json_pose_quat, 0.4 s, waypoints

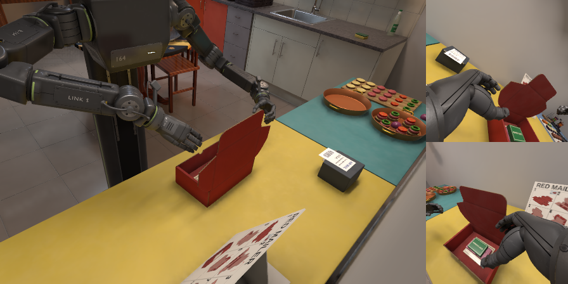R 474 -46 245, -26 60 -75, 95 32 -7, 67, tips 13 -1 105, 18 79 105, 3 79 105, -11 79 102, -24 80 90. L 447 329 174, 24 -97 -7, -97 -24 1, 39, tips 12 -13 105, 18 -65 105, 4 -66 106, -10 -66 102, -23 -68 92. Base. Camera 979 -444 718, -56 56 -61, 66 75 8
{"right": {"position": [0.474, -0.046, 0.245], "rotation": [0.303, -0.556, -0.753, -0.178], "gripper": 0.067, "thumb": [0.013, -0.001, 0.105], "index": [0.018, 0.079, 0.105], "middle": [0.003, 0.079, 0.105], "ring": [-0.011, 0.079, 0.102], "little": [-0.024, 0.080, 0.090]}, "left": {"position": [0.447, 0.329, 0.174], "rotation": [0.423, 0.576, -0.450, 0.535], "gripper": 0.039, "thumb": [0.012, -0.013, 0.105], "index": [0.018, -0.065, 0.105], "middle": [0.004, -0.066, 0.106], "ring": [-0.010, -0.066, 0.102], "little": [-0.023, -0.068, 0.092]}, "base": [0.000, 0.000, 0.000]}

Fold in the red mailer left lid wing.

{"right": {"position": [0.544, -0.069, 0.297], "rotation": [0.401, -0.516, -0.662, -0.368], "index": [0.018, 0.078, 0.105]}, "left": {"position": [0.526, 0.314, 0.195], "rotation": [0.419, 0.578, -0.450, 0.537], "gripper": 0.040, "middle": [0.004, -0.065, 0.106], "little": [-0.023, -0.068, 0.091]}}
